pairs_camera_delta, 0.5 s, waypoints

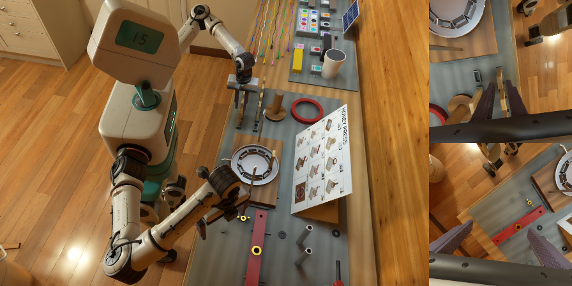R 24 241 886, 0 59 81, 84 -43 32, 128. L 123 -174 1382, 0 59 81, -98 -18 13, 27. Base. Camera 1178, 0 -59 -81

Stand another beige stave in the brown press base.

R: position x=+0 y=+0 z=+0 | L: position x=+2 y=+22 z=+29 rotation rx=+0.0 ry=-0.3 rz=-0.4 grip=-6 | base forward=+0 left=+0 turn_left=+0.0
